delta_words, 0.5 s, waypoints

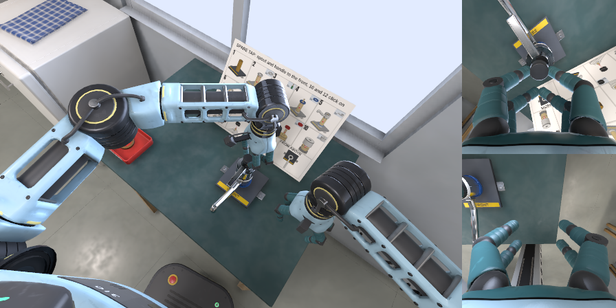R 188 571 141, 0 100 0, 79 0 -62, 60, tips 18 -38 131, 19 38 131, -19 38 131, -19 -38 131. L 94 582 321, 0 100 -1, -30 1 95, 21, tips 18 19 130, 19 -18 130, -19 -6 126, -19 6 126. Base. Camera 757, 4 87 49, 100 -5 0

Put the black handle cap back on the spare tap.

R down 1 tipaway 0 open 1t500500500i500500500m500501500r500500500 L right 1 down 2 tipaway 0 close 15t500489496i500518493m500504498r500496498 B500500500
